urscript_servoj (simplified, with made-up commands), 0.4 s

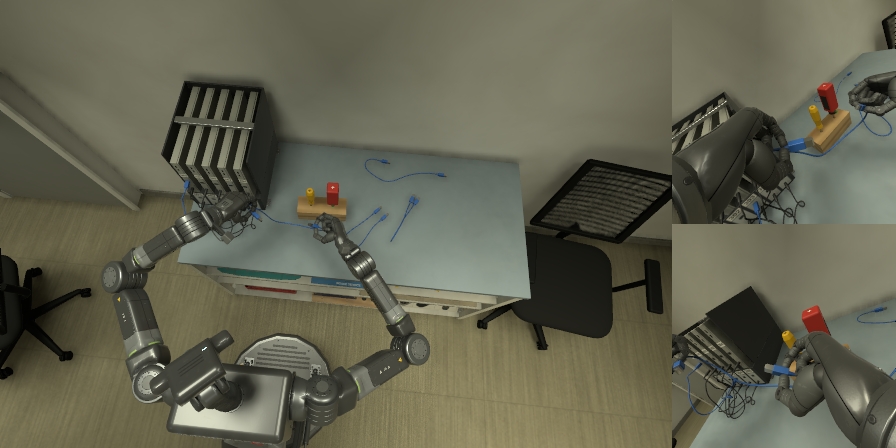R joints 56 54 -40 109 72 -33 72, 576 -136 202, 16 92 -36, 99 -14 6, 1, tips 16 35 106, 19 56 108, 6 45 63, -10 43 56, -22 42 51. L joints 95 36 -59 101 68 -70 43, 576 58 282, 17 -31 -93, -88 37 -29, 0, tips 17 -38 106, 20 -52 108, 6 -44 63, -10 -42 56, -22 -41 51. Torso joints 195. Base. Camera 154 -247 1354, 35 3 -93, 10 -100 1
right: servoj([0.9697, 0.9439, -0.7003, 1.9039, 1.2628, -0.5820, 1.2642])
right: rq_move(253)
right: set_thumb([0.016, 0.035, 0.106])
right: set_index([0.019, 0.056, 0.108])
right: set_middle([0.006, 0.045, 0.063])
right: set_ring([-0.010, 0.043, 0.056])
right: set_little([-0.022, 0.042, 0.051])
left: servoj([1.6659, 0.6274, -1.0268, 1.7636, 1.1802, -1.2268, 0.7452])
left: rq_move(255)
left: set_thumb([0.017, -0.038, 0.106])
left: set_index([0.020, -0.052, 0.108])
left: set_middle([0.006, -0.044, 0.063])
left: set_ring([-0.010, -0.042, 0.056])
left: set_little([-0.022, -0.041, 0.051])
set_torso([0.195])
set_base([0.000, 0.000, 0.0000])

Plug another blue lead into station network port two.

right: servoj([0.9532, 0.8468, -0.6949, 1.9542, 1.0526, -0.6869, 1.5625])
right: rq_move(255)
right: set_thumb([0.016, 0.039, 0.104])
right: set_index([0.019, 0.049, 0.104])
right: set_middle([0.006, 0.044, 0.063])
right: set_ring([-0.011, 0.043, 0.056])
right: set_little([-0.022, 0.041, 0.051])
left: servoj([1.6271, 0.6631, -1.0136, 1.7843, 1.1518, -1.2540, 0.9180])
left: rq_move(254)
left: set_thumb([0.019, -0.050, 0.099])
left: set_index([0.021, -0.040, 0.101])
left: set_middle([0.007, -0.044, 0.063])
left: set_little([-0.021, -0.040, 0.052])
set_base([0.000, 0.000, -0.0001])
